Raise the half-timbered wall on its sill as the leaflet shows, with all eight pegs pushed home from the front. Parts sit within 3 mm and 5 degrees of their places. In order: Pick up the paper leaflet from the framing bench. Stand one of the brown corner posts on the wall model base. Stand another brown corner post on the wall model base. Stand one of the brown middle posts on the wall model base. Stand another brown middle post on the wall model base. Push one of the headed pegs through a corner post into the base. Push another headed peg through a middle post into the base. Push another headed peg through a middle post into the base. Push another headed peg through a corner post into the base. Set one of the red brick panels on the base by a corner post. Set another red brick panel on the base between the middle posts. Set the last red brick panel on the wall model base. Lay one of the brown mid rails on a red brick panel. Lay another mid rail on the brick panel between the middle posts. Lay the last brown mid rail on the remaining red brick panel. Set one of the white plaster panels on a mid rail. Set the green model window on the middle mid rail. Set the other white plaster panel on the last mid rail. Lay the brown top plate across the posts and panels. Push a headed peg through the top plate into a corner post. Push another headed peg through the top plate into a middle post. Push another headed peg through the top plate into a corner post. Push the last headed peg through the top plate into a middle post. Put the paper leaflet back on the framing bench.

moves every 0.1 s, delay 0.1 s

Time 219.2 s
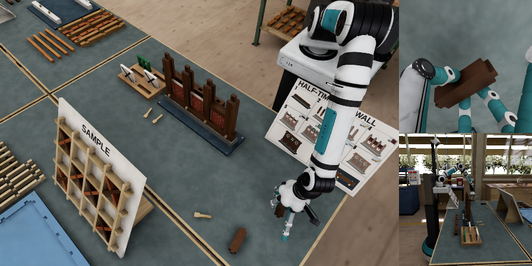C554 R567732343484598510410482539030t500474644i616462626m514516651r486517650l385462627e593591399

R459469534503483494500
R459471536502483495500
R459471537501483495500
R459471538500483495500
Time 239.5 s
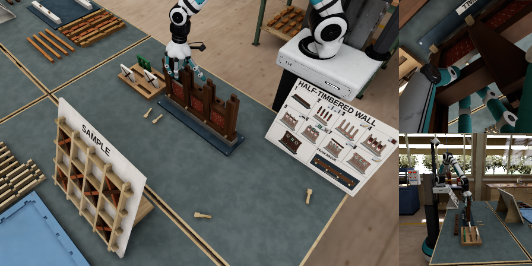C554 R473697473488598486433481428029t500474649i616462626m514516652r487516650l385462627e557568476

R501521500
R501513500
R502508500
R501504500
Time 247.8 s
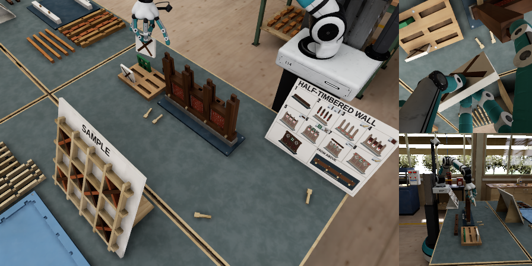C554 R441666494485597481455476414009t500487647i590470645m507510647r493511647l404469642e545581486

R538481458502505493500
R546481466505508491500
R549479477508511491500
R547477489511514492500
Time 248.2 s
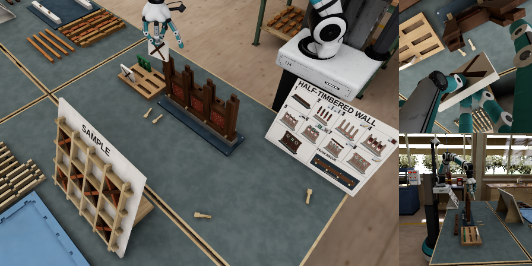C554 R459658477493599487445485418009t500487647i590470645m507510647r493511647l404469642e558567477

R538484494510513494500
R525499494506509496500
R513509495503505497500
R504510497
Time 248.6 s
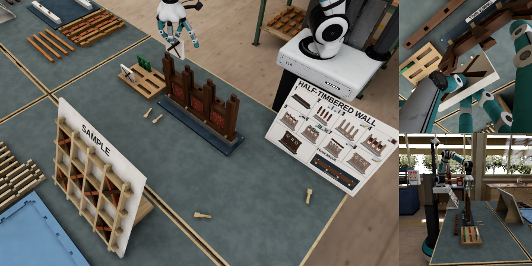C554 R473655474499600499432499427009t500487647i590470645m507510647r493511647l404469642e570560473

R501507500
R501503501i499501500m496489494r504491495
hold
hold
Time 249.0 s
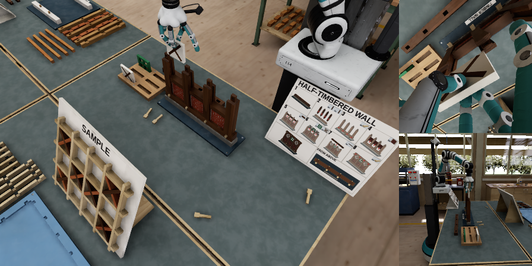C554 R473658473500600500431500427009t500487647i589471645m507510647r493510647l404469642e569560472

R502506501501501500500
R502514501
R501517501501501500500
R501516501
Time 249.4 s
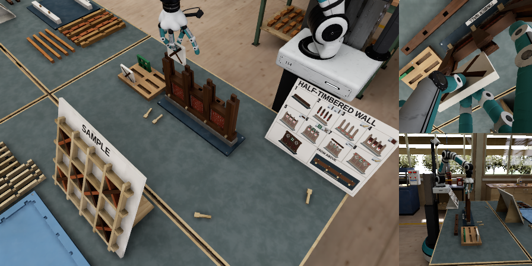C554 R473662474500600501431501428009t500487647i589471645m507510647r493510647l404469642e568561472

R502513500
R502510500
R501510501499500501500
R501513501498500502500
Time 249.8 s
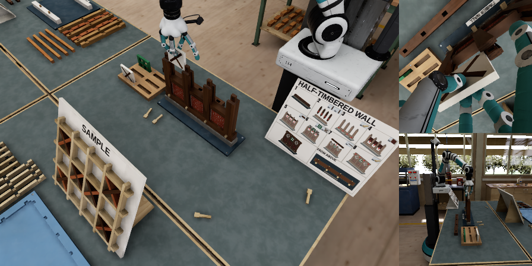C554 R473668474500600501430501428009t500487647i589471645m507510647r493510647l404469642e566562472

R502520501496500503500
R502526501495500505500
R502529501496500504500
R502528501497500503500
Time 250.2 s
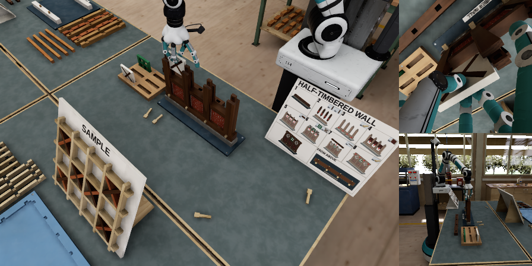C554 R473678474495600495430493429009t500487647i589471645m507510647r493510647l404469642e564563473

R501522500498500503500
R502514500
R502507500499500501500
R501504501
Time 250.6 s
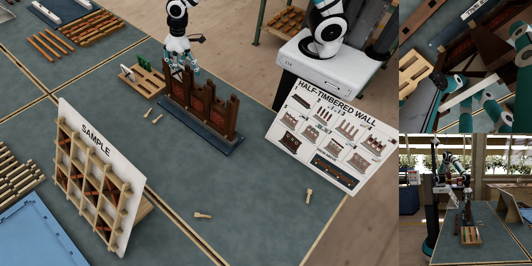C554 R473687474493599493431490429009t500488647i589471645m507510647r493511647l404469642e561565474

R501502501
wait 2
Rt500506497m498494497r502495497
Rt500499500m500499500r501500500
Rm501500500r500501500
Rm501501500r499500500
Rt500500499r499501499
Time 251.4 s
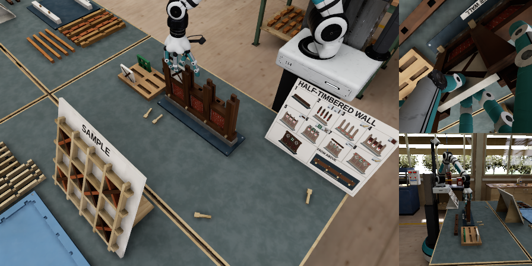C554 R473688474492599493431489429012t500486647i589471645m508511648r493512647l404469642e560565474

Rt500499499m501501499
Rt500495499i502499499m503504499r497504499l499500499
Rt500490500i511496494m506507499r495506500l491497494
Rt500493500i516495491m505506499r495505500l490497493
Rt500497501m503503500l491497493
